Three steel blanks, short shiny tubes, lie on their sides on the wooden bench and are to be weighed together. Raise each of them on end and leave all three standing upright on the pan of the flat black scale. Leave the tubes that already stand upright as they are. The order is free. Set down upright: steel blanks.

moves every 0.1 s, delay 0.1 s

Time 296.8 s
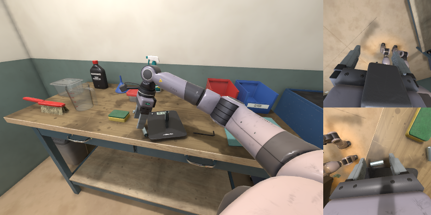C530 R475586361475596491464499593066e551552334 L364561268500600499584500554094e377522199

R503513497
R500505499500499499500
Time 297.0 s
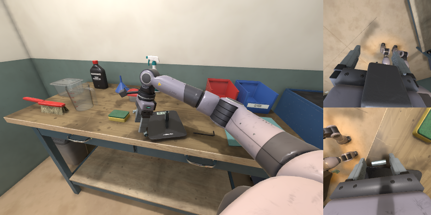C530 R476589360477597491462500593066e551553334 L364561268500600499584500554094e376522199

hold
R500500500
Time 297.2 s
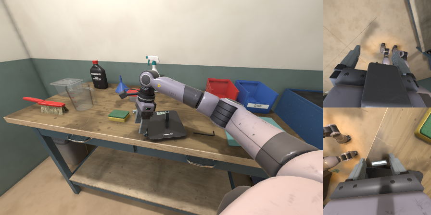C530 R476589360478597491462500592066e550553334 L364561268500600499584500554094e377522199

R500501501
R501505502501502499500
R502510503501504498500
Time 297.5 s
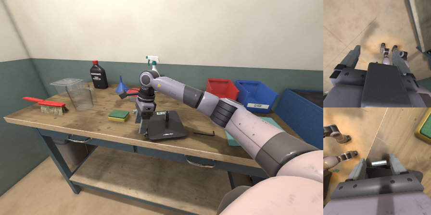C530 R476590361478597491462500593066e550554334 L364561268500600499584500554094e376522199

R503514503501504498500
R502515502501503498500
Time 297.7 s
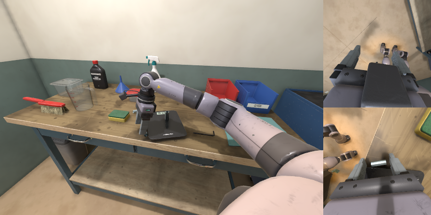C530 R476592361479597492464500593066e551554334 L364561268500600499584500554094e376522199

R501513501
R500510500500500500460
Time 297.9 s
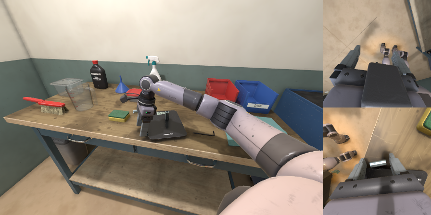C530 R477596361480598493467500594066e551556333 L364561268500600499584500554094e376522199

R500506501500500500460
R500504500500500500460
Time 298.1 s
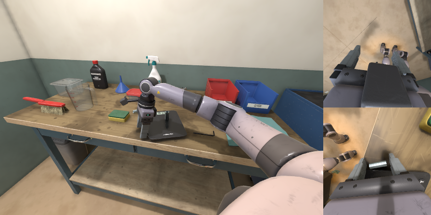C530 R477597361480598493467500594066e551556333 L364561268500600499584500554094e376522199

hold
hold
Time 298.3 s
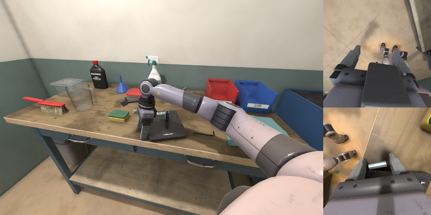C530 R477598362480598493467500594066e551557333 L364561268500600499584500554094e376522199

R500500501500500500490
R500500501500500500490
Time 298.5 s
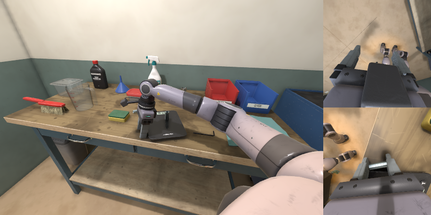C530 R477598361480598493467500594050e551557333 L364561268500600499584500554094e376522199

R500500500500500500490
hold
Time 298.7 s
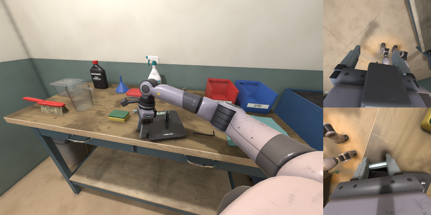C530 R477598362480598493467500594050e551557333 L364561268500600499584500554094e376522199

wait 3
R497494503500503500500
R492490507500508500500
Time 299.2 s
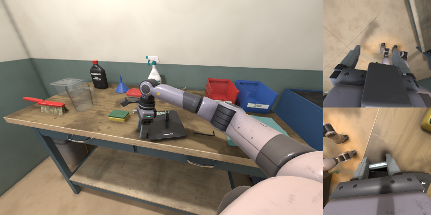C530 R477598362480598493467500594050e550556333 L364561268500600499584500554094e376522199

R486490513500513500500
R482495518500517500500
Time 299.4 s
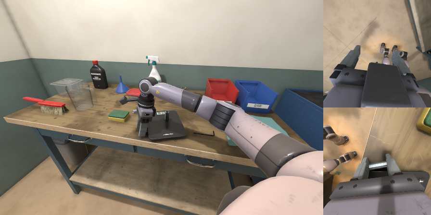C530 R475596364480598495474500597050e547555333 L364561268500600499584500554094e376522199

R480498519500518500500
R481501518500518500500
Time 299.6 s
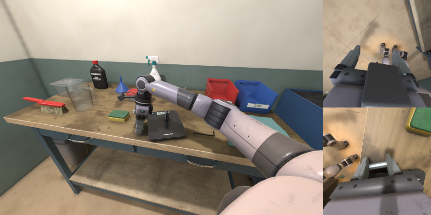C530 R472595367479598497484500599050e544554333 L364561268500600499584500554094e376522199

R484504515500515500500
R488506512500511500500
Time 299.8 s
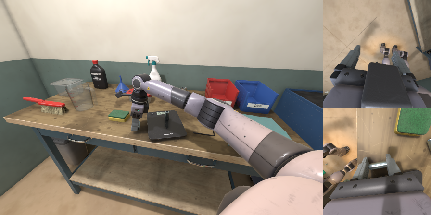C530 R467595372479598500500500600050e536552332 L364561268500600499584500554094e377522199

R493507508500507500500
R496507504501504500516
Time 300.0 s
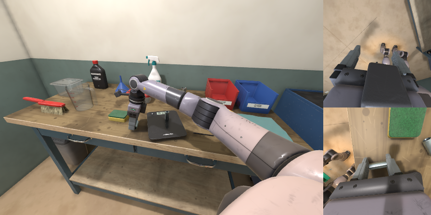C530 R465597374479598501507501600050e533552331 L364561268500600499584500554094e377522199

hold
hold
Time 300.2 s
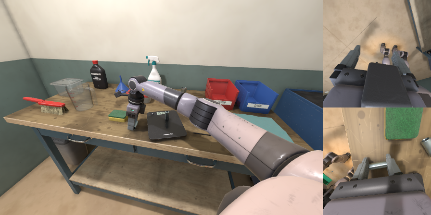C530 R464598374480598502510500600050e533552331 L364561268500600499584500554094e376522199

hold
hold
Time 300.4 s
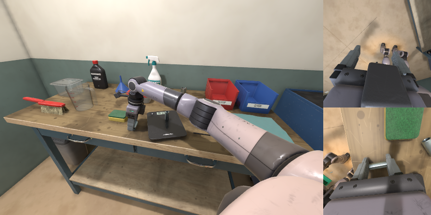C530 R464598374479598502510500600065e533552331 L364561268500600499584500554094e376522199

hold
R500499500500501500500
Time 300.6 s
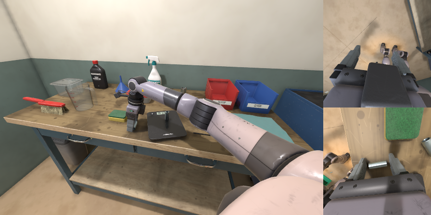C530 R464598374479598502510500600066e533552331 L364561268500600499584500554094e376522199

R500492500501506502500
R500484500503513503500
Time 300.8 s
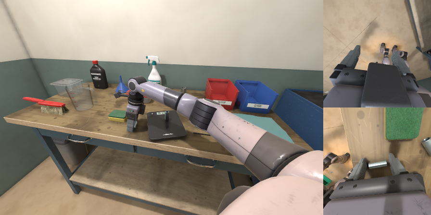C530 R464598374479598503511499599066e534552331 L364561268500600499584500554094e377522199

R501482501506522505500
R501484501508529507500
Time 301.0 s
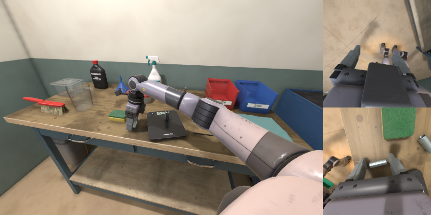C530 R464595374478597507519498598066e536552332 L364561268500600499584500554094e376522199

R502489501510535508500e519506503
R502491500510537508500e512507501
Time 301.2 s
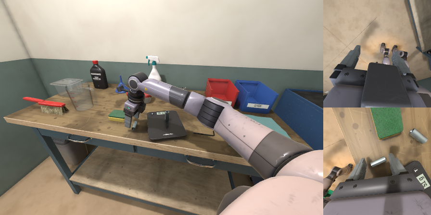C530 R464590375475594521545492589066e543553333 L364561268500600499584500554094e376522199

R503493500510538509500
R504495501510538509482
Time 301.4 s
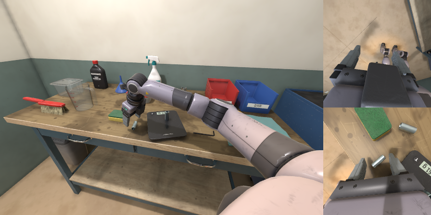C530 R465588375477591536568489572066e544554333 L364561268500600499584500554094e376522199

R504497500510538509500
R504497499510537509500
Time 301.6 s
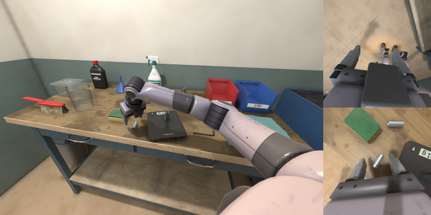C530 R466587375483586549586490549066e543555333 L364561268500600499584500554094e376522199

R505499500509534508500
R504501500508530507500
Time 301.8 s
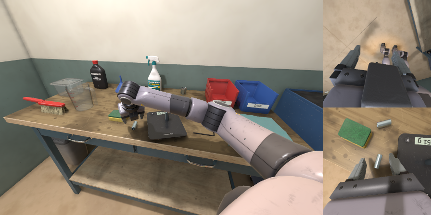C530 R467587375491581559597493524048e540556332 L364561268500600499584500554094e377522199

R503504499507524505500e486495498
R503505499505518504500e489493499
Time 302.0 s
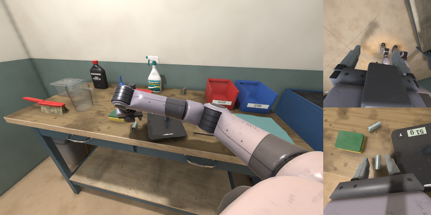C530 R467587374500577564600497503048e537556331 L364561268500600499584500554094e376522199

R502502501503511502500e494495499
hold
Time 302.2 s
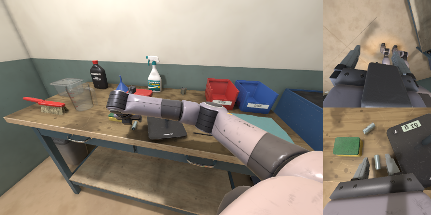C530 R468588374506574567600500492048e536555331 L364561268500600499584500554094e377522199

R500500500
hold
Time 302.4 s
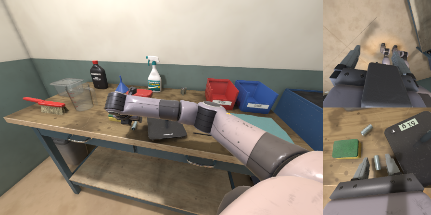C530 R468588375507574567599500490048e535555331 L364561268500600499584500554094e376522199

R500501500
R499505500500498500500
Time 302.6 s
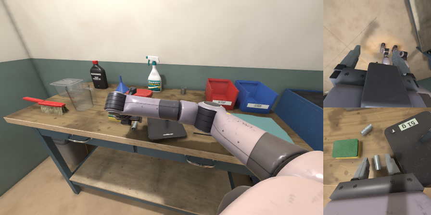C530 R468588375507574567600500490048e535555331 L364561268500600499584500554094e376522199

R497510501500497500500
R497513501499497500500
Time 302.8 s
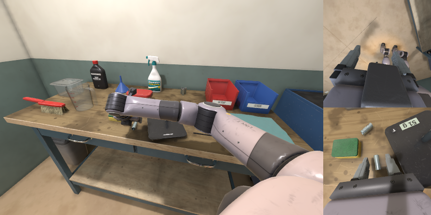C530 R467590375505574567600500492048e536556331 L364561268500600499584500554094e376522199

R498514501499497500500
R499512501
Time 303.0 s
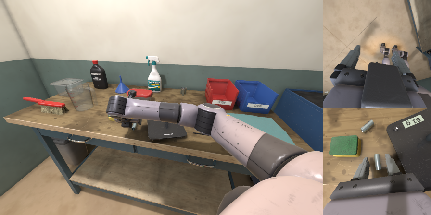C530 R467593375504575566600500494048e536557331 L364561268500600499584500554094e377522199

R499509500500500501460
R499506500500500501460
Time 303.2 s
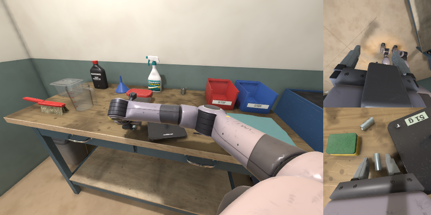C530 R467595375503575566600500495048e536558331 L364561268500600499584500554094e376522199

R500503500500500500460
R501501500
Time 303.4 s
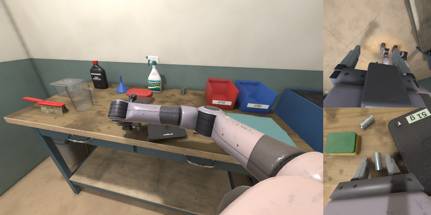C530 R467596375503575566600501495047e536558331 L364561268500600499584500554094e377522199

R500500500500500500467
hold
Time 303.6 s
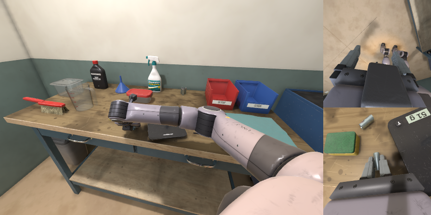C530 R467596375503575566600500495018e536558331 L364561268500600499584500554094e376522199

R500500500
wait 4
R504486499497501501500
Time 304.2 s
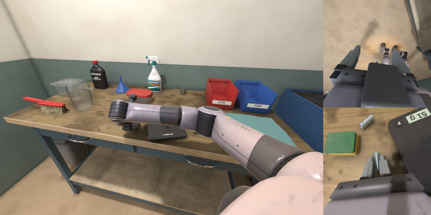C530 R467596375503575566600500495018e536559331 L364561268500600499584500554094e376522199

R510473498493504504500
R521470496485509510500
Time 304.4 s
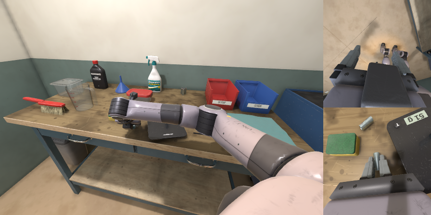C530 R469591375503578563600503492018e538556332 L364561268500600499584500554094e377522199

R531477494476513514500
R537484494471515517500
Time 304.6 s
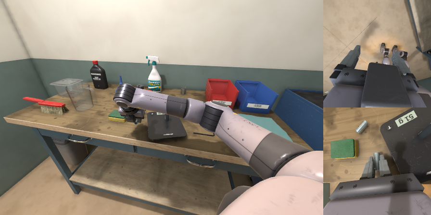C530 R475586373499587549598511482018e544555333 L364561268500600499584500554094e377522199

R539491493469516518500
R540495493468517518500
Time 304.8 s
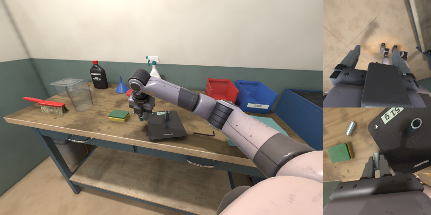C530 R483583372491595529593518467018e552555333 L364561268500600499584500554094e376522199

R540496493468517518500
R539496493468517518500
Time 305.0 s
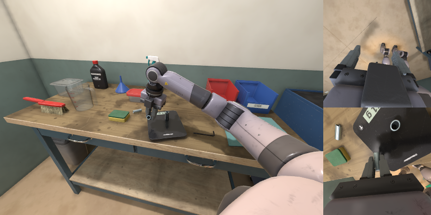C530 R492583370480598507585521451018e560557333 L364561268500600499584500554094e376522199

R539497494468517518500
R539498495469516518500
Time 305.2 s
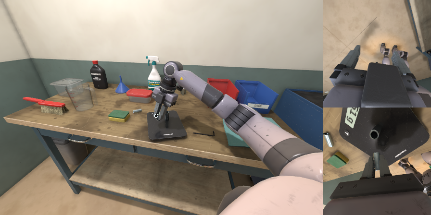C530 R500582369467594488574518436018e567559331 L364561268500600499584500554094e376522199

R537499496471515518500
R531502497474514515500
